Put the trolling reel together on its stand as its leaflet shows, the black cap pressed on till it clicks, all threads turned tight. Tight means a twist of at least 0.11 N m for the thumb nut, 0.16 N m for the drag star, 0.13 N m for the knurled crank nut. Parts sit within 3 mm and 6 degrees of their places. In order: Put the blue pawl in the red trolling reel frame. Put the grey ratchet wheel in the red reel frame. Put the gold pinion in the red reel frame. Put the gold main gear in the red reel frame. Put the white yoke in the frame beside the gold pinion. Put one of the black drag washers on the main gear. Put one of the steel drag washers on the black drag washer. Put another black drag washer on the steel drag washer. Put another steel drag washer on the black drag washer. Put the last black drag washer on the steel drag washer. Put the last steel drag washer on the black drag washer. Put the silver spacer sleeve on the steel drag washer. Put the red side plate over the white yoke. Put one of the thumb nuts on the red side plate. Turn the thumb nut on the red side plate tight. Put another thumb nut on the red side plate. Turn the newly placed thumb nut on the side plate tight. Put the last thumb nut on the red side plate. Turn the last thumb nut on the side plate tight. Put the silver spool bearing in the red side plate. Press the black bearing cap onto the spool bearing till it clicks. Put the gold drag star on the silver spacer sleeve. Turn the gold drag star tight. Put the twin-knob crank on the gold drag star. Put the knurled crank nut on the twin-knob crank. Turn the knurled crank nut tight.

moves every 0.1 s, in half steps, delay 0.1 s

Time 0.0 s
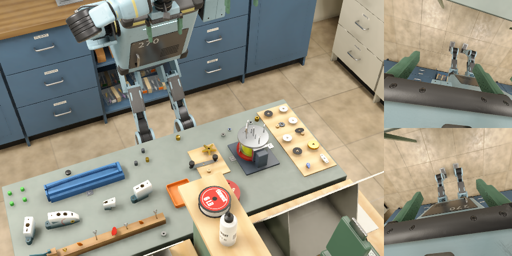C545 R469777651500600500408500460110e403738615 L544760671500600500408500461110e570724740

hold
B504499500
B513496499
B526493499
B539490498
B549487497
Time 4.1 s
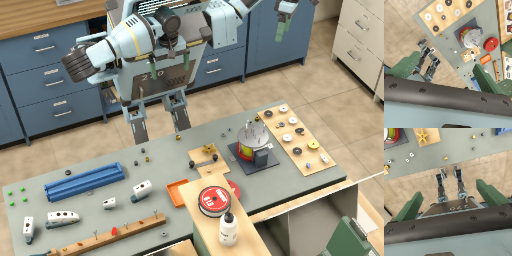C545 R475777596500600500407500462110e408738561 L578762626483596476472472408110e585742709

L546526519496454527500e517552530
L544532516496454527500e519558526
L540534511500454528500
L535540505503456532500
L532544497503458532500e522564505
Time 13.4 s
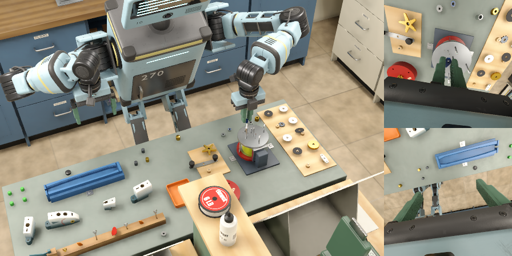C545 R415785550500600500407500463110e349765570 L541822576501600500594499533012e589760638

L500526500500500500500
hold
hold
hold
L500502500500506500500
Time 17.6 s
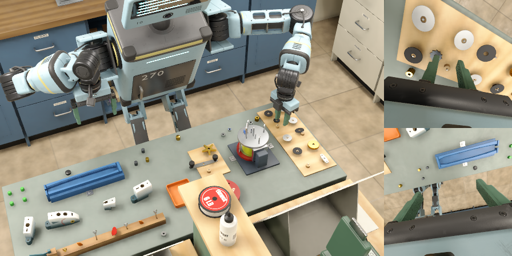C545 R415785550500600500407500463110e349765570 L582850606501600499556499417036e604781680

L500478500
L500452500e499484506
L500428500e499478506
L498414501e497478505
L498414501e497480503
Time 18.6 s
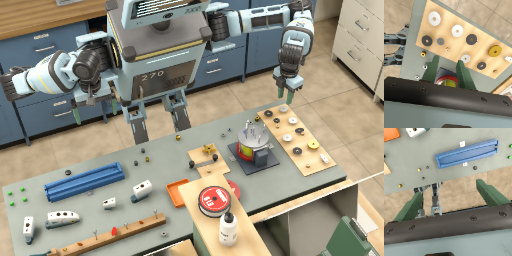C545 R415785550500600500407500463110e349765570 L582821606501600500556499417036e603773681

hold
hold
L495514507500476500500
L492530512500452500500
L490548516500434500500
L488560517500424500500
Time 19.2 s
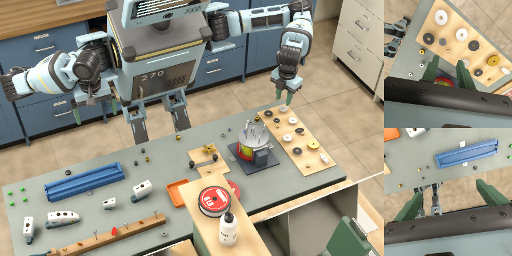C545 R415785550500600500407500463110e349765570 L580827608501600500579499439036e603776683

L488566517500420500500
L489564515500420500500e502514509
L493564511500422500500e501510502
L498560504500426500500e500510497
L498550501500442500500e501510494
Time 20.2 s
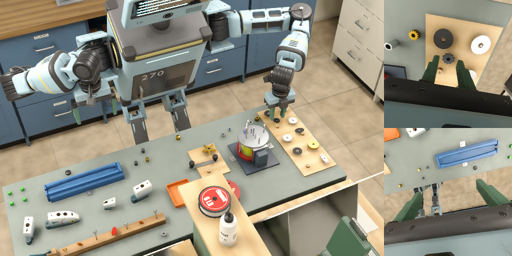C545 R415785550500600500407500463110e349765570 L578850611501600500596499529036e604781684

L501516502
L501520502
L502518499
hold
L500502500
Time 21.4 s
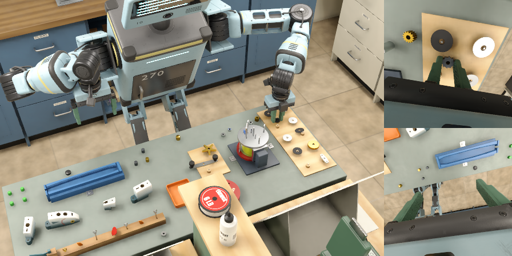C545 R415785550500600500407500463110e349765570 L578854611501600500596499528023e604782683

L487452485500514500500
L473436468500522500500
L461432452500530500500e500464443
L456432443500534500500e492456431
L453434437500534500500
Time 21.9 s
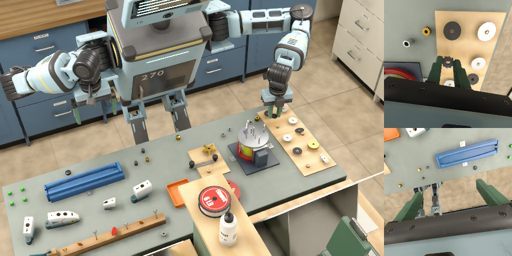C545 R415785550500600500407500463110e349765570 L571839603501600500600499509023e603774672

L452436439500534500500
L451436437500534500500
L451438437500534500500
L449440435500536500500
L449442435500536500500
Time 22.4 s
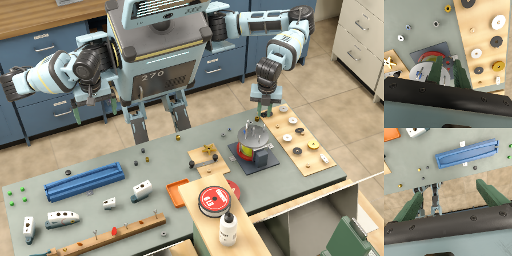C545 R415785550500600500407500463110e349765570 L557822587502600500597498476023e597764651

L449444435498534501500e461464431
L451452437498530501500
L454462442500528500500
L466488458500522500500
L480506475497514500500
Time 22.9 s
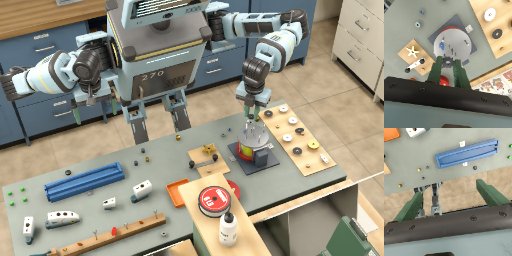C545 R415785550500600500407500463110e349765570 L544809572501600501587499450023e587758636

L493510488
L500504497500502500500
hold
hold
L500502500
L497504500
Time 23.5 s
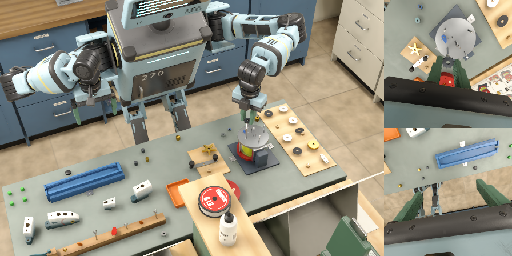C545 R415785550500600500407500463110e349765570 L541810568501600500583499444023e585759633

L497508500
L500510500
L500512500
L500514500
L500524500
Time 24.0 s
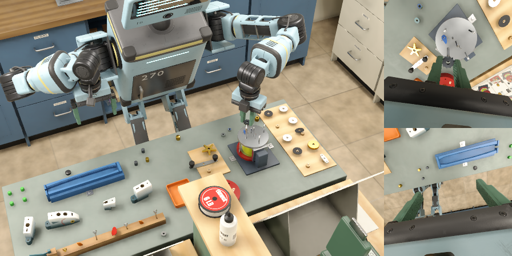C545 R415785550500600500407500463110e349765570 L541813568501600500583499444023e586760632

L500534500
L500538500
L500538500
L500538500e500508497
L500538500e502508499
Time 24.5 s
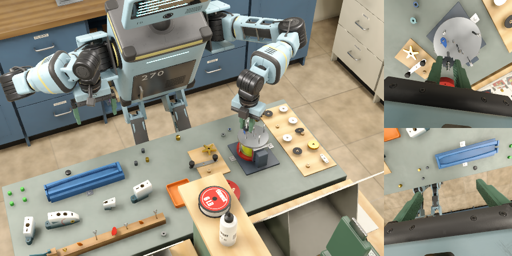C545 R415785550500600500407500463110e349766570 L541823568501600500583499444023e586764631

L500536500
L500536500
L500528500
L500516500
hold
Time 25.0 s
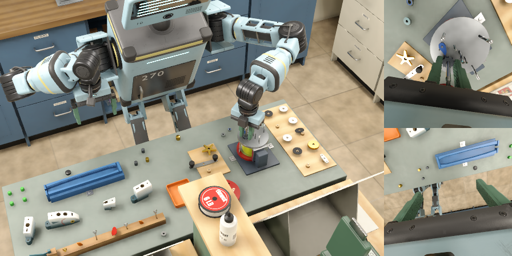C545 R415785550500600500407500462110e349765570 L541831568501600500583499444023e587767630

hold
hold
L500500500502500499510
L500500500502500499507
hold
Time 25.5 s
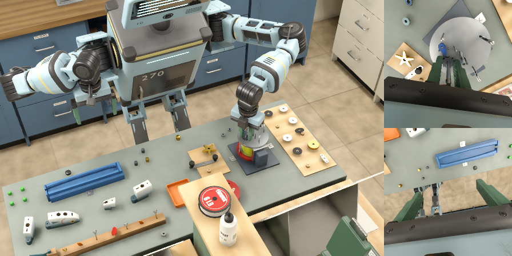C545 R415785550500600500407500463110e349765570 L541832568502600501583499444030e587767630

hold
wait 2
L500476500500504500500
L500448500500508500500
L500422500500514500500
L501412507501520502497
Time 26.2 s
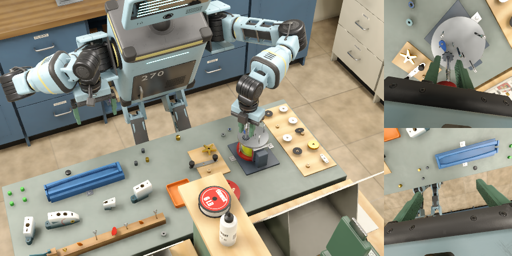C545 R415785550500600500407500463110e349765570 L541822568502600501579499439030e586763631

L510424531501522502500
L520454556500520500500e525480552
L526500572500520500500
L525538578500520500500
L526558579501520502500
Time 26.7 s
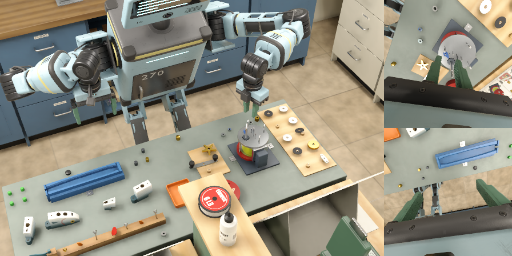C545 R415785551500600500407500463110e349765570 L547815583502600500565499424027e594762645

L526558579501520502500
L525558578500522500500
L525558578500522500500
L525562575500520500500
L524566571500520500500e514536574
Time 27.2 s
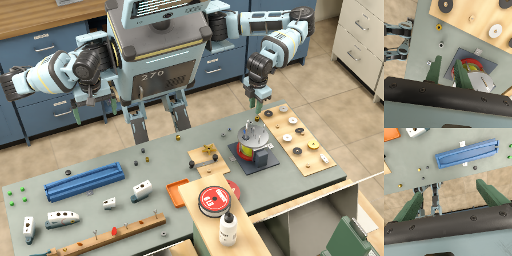C545 R415785550500600500407500463110e349765570 L555831604501600500549499413027e602773666

L520568559500518500500e508530563
L514566543500516500500
L508556525502514499500
L503542510502510499500
L501524502
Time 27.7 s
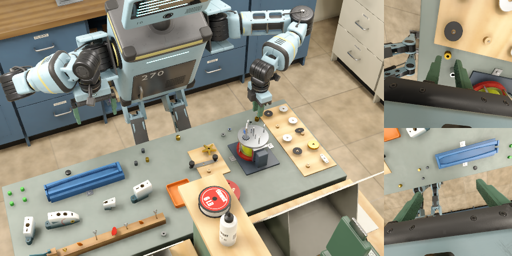C545 R415785550500600500407500463110e349765570 L559848614502600500536499407027e604780676

hold
hold
hold
L500510500
L500522500
L500526500
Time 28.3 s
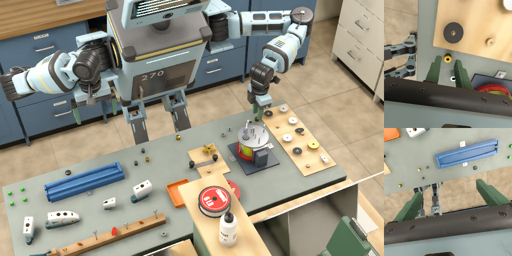C545 R415785550500600500407500463110e349765570 L559850614502600500535499406027e604782676

L500522500498500501500
L500512500
hold
L500500500
L500500500500500500473
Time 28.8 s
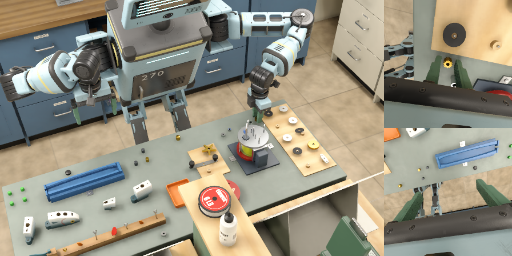C545 R415785550500600500407500463110e349765570 L559854614501600499535499406027e604783676

hold
hold
hold
hold
hold
L499474498500508500500
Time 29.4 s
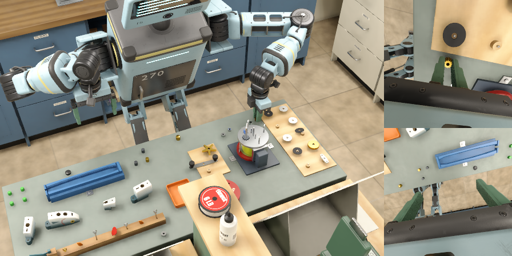C545 R415785550500600500407500463110e349765570 L559854614501600500535499406014e604783676

L499446496500516500500
L496424485500528500500
L494410471500540500500e498462476
L490412454500544500500e492454455
L486420436500544500500e489454436
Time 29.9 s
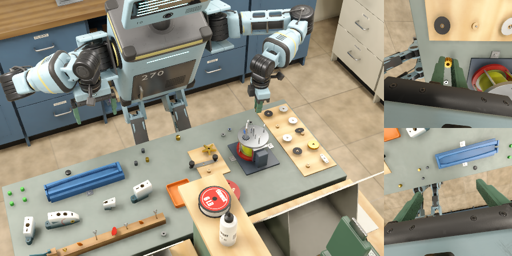C545 R415785551500600500407500463110e349765570 L557833608501600499506499400014e603774671

L485434425503544500500
L484444415500544500500
L482456409500544500500
L482462406500544500500
L483470410499540498500e465480420
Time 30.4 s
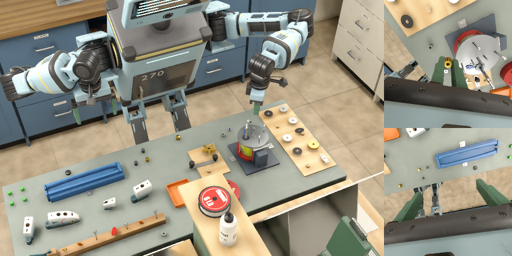C545 R415785550500600500407500463110e349765570 L551818585501600501464501407014e596766648

L485480419497536500500e467482434
L490498441497528500500
L494512464499518498500
L497512484
L499504496500502500500
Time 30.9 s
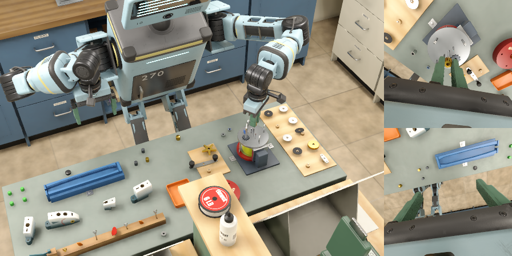C545 R415785550500600500407500463110e349765570 L548818571501600501444501417014e590765636

hold
hold
L501502502
L501504502
L500508500
L500508500
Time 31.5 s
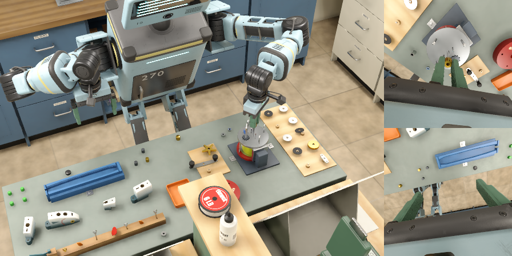C545 R415785550500600500407500463110e349765570 L548819571501600501444501417014e590765637

L500510500
L500514500
L500524500
L500534500
L500538500
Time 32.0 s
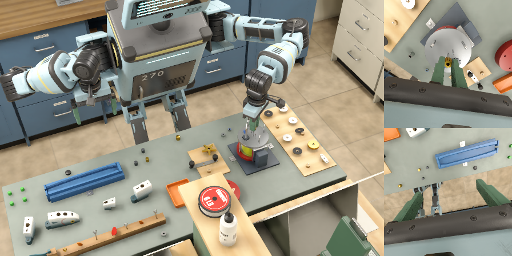C545 R415785550500600500407500463110e349765570 L548824571501600501444501417014e591768636

L502536499
L500526500
L500514500
L500506500
hold
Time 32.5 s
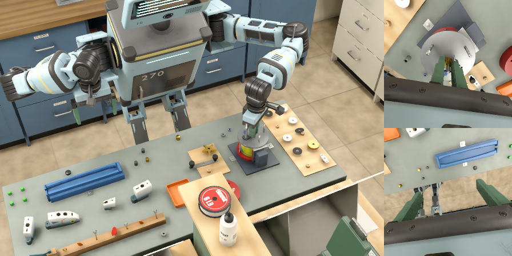C545 R415785550500600500407500463110e349765570 L548830571501600500444501417014e591771636

hold
L500500500500500500510
L500500500500500500508
hold
hold
hold
